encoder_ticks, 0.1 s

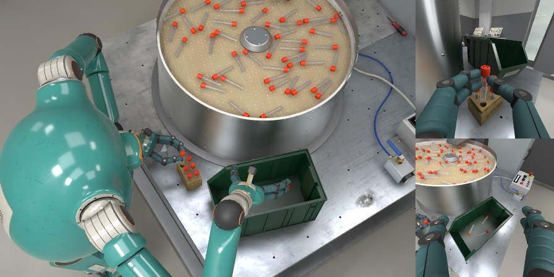R joints 35 69 12 134 -100 74 -84, 459 -227 1105, 65 50 -57, 68 -71 15, 126, tips 0 -75 146, 12 74 147, -12 74 147. L joints 37 56 -90 127 106 56 19, 332 57 819, 78 -62 -10, -62 -79 2, 8, tips 0 12 146, 12 -14 147, -12 -12 147. Torso joints 457. Base. Camera 13 -798 2522, 22 45 -87, 93 -37 4
2451,2833,2184,3567,915,2887,1094,126,0,-75,146,12,74,147,-12,74,147,2471,2681,1020,3492,3258,2684,2264,8,0,12,146,12,-14,147,-12,-12,147,457,0,0,2048

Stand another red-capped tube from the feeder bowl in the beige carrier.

2451,2833,2184,3567,915,2887,1094,126,0,-75,146,12,74,147,-12,74,147,2469,2679,1020,3488,3255,2683,2266,0,0,0,141,12,-4,144,-12,-4,143,457,0,0,2048
